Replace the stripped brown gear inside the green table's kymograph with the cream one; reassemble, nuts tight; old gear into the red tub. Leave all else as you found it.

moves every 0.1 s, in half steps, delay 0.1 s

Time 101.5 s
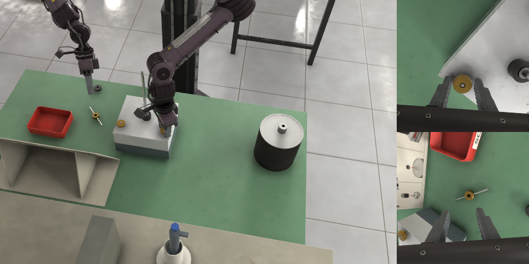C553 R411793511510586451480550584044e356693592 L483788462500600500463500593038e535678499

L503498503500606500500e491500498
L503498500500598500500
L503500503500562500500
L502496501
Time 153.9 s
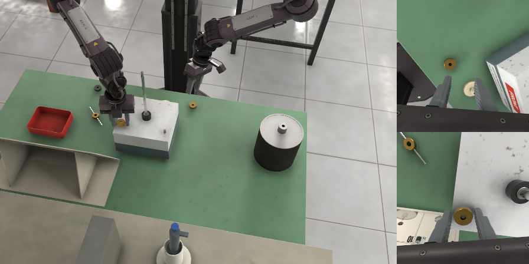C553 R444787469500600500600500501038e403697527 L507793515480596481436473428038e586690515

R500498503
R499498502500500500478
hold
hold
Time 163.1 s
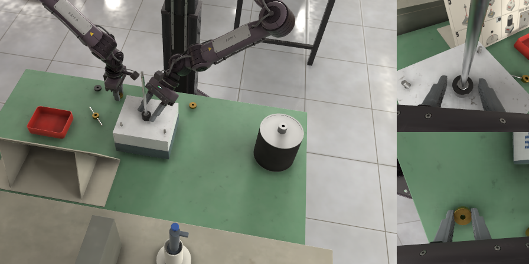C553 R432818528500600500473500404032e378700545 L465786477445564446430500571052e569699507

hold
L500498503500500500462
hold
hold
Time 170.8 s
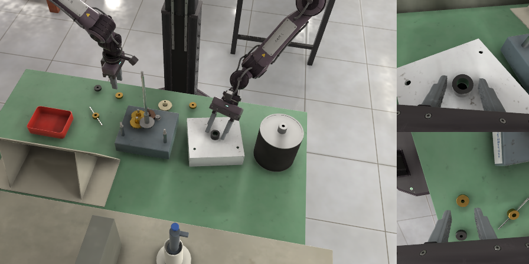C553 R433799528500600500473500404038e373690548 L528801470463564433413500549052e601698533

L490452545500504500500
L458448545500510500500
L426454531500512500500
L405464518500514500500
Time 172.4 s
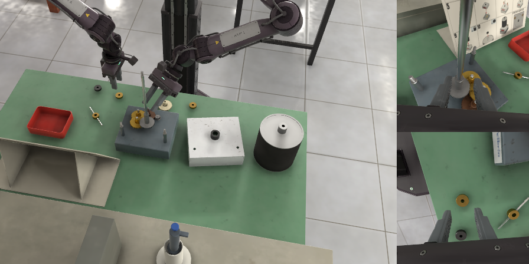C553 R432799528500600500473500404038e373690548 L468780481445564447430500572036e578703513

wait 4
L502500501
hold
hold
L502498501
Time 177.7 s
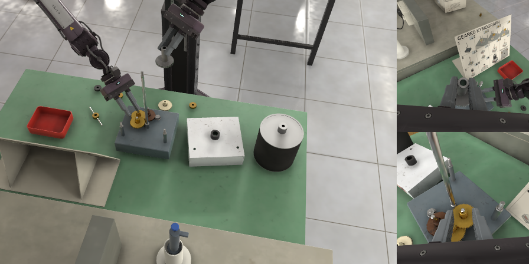C553 R454788482553564445428500430030e367700560 L486709475444564447431500572017e594673521

L599498493
L589498492
L576498495
L555498498
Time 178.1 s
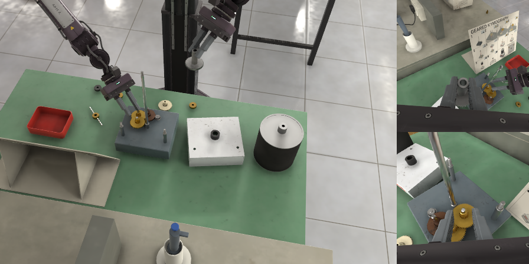C553 R454788483553564445428500430030e367700560 L508708473445564447431500572017e609677542

L534498498
L516500500
hold
hold
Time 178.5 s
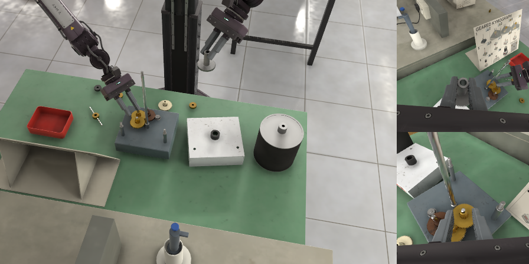C553 R454788483553564445428500430030e367700560 L514709472445564447431500572017e612678551

hold
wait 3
L497496503
hold
hold
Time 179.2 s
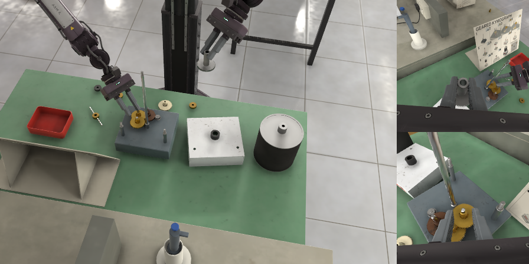C553 R454788483553564445428500430030e367700560 L514709472445564447431500572017e612678551

hold
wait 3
R508512494
R516524485
R517522483 L500498503
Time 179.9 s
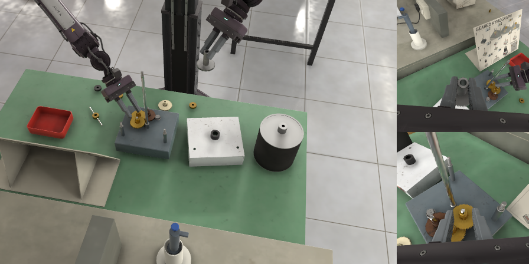C553 R455790482553564445428500430030e368701559 L514708472445564447431500572017e612678551

R513516488
R507508495
hold
hold
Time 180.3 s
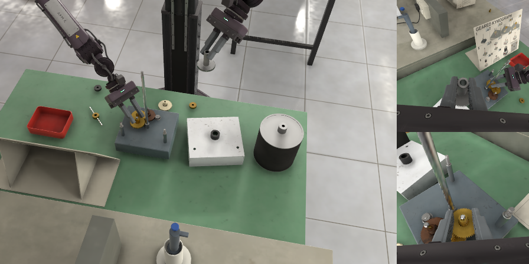C553 R458793479553564445428500430030e371704555 L514709472445564447431500572017e612678551

R500498503500502500470
hold
hold
hold
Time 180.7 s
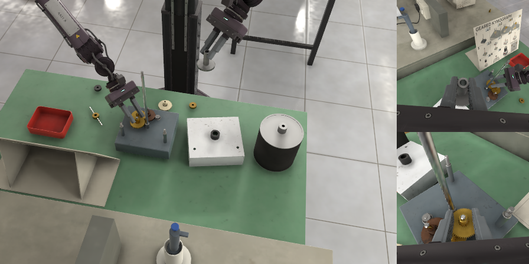C553 R458793479553564444428500431030e371704555 L514709472445564447431500572017e612678551

hold
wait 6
R497498503
hold
R496498502
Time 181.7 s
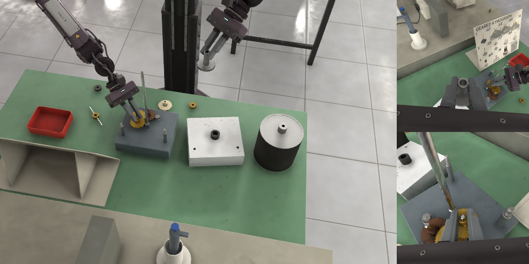C553 R458793479553564445428500431013e371704555 L514709472445564447431500572017e612678551

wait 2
R497476503500500500500
R497452503
R497438503
R498436506
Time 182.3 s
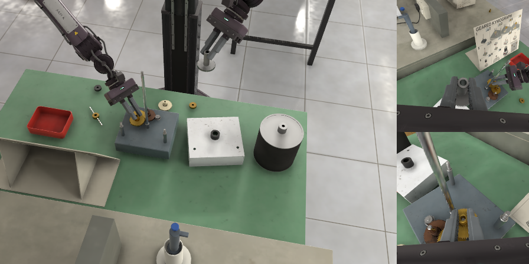C553 R458788479553564445428500431013e370702556 L514709472445564447431500572017e612678551

R499446523
R499462544498502499500
R499492571498504499500
R499522589500504500500
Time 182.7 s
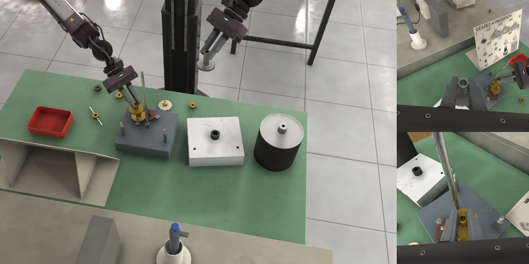C553 R457777484552564444427500432013e365697561 L514709472445564447431500572017e612678551

R497536592500504500500e488516538
R495544591500506500500e491516532
R490550587
R487554585498504499500
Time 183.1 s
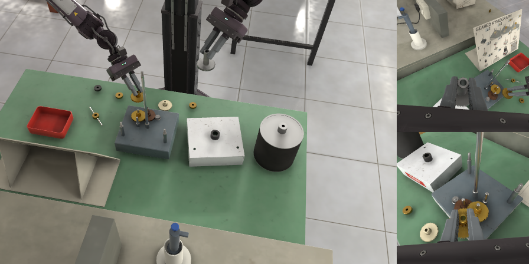C553 R457784503550565442424500434013e362700570 L514708472445564447431500572017e612678551

R484556582498506499500
R484558579500506500500
R488564566500504500500e510540525
R493566547e515544516
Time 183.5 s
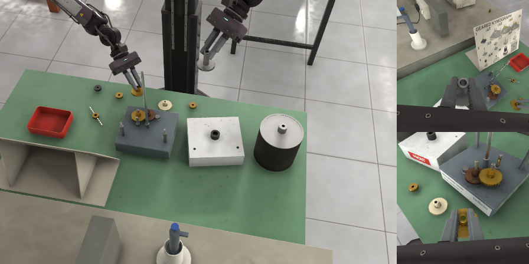C553 R454797521548564440422500437013e362706578 L514708472445564447431500572017e612678551

R496558529500502500500
R498544511
R500532503
R500520500
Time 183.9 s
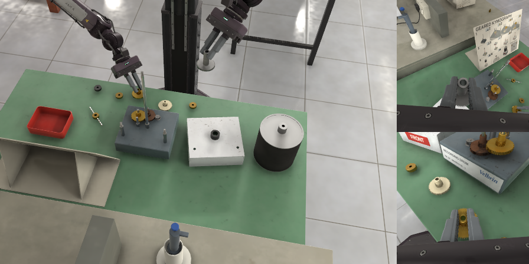C553 R453810528547564439421500439013e366715579 L514709472445564447431500572017e612678551

hold
hold
R500500503500500500517
hold
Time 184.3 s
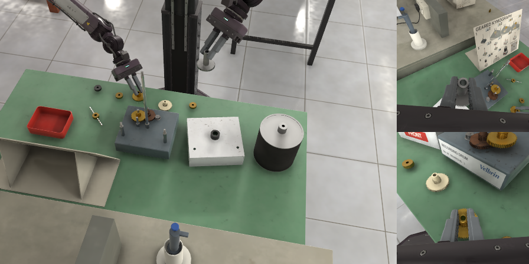C553 R453813528547564439421500439013e367716579 L514708472445564447431500572017e612678551

hold
hold
R499500502
hold
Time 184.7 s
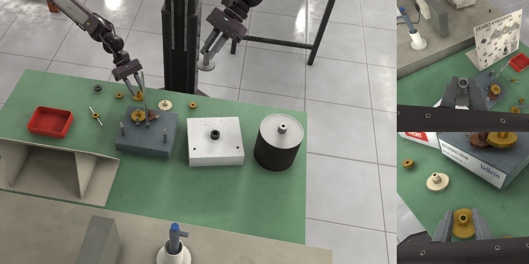C553 R453813528547564439421500439030e367716579 L514709472445564447431500572017e612678551

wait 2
R486482517
R475464526
R479448500500506500500
R489438464500514500500
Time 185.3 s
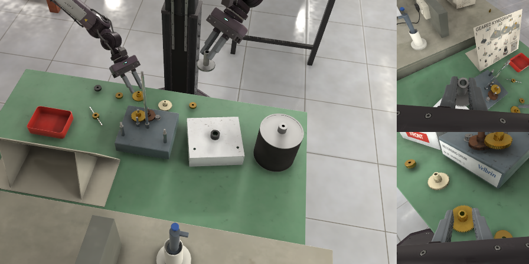C553 R451809531547564439421500439030e364712582 L514709472445564447431500572017e612678551

R501438429500516500500
R511444411500518500500
R516448405500518500500e508496457
R516450408500518500500e514498451
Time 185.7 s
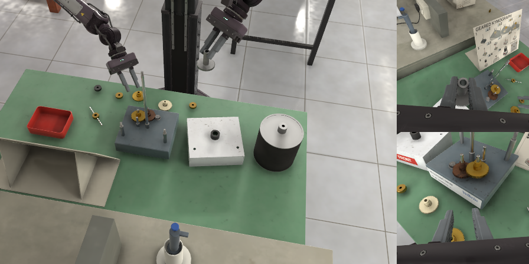C553 R450796517539564434414500448030e362708581 L514708472445564447431500572017e612678550

R518464415498514499500e518504452
R519484426498510499500e522510453
R515498447500506500500
R512506468
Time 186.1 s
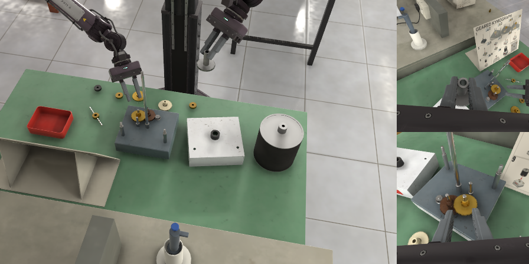C553 R454789497532564430409500458030e366709570 L514709472445564447431500572017e612678551

R506506487
hold
hold
hold
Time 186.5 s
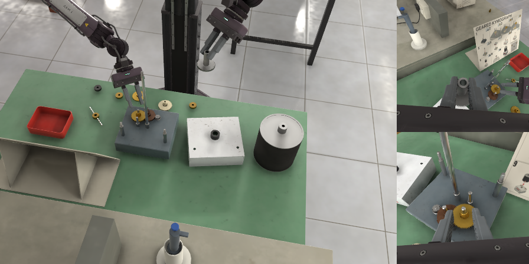C553 R455790492532564430409500459030e368710567 L514709472445564447431500572017e612678551

hold
hold
hold
R502512491
R507524480
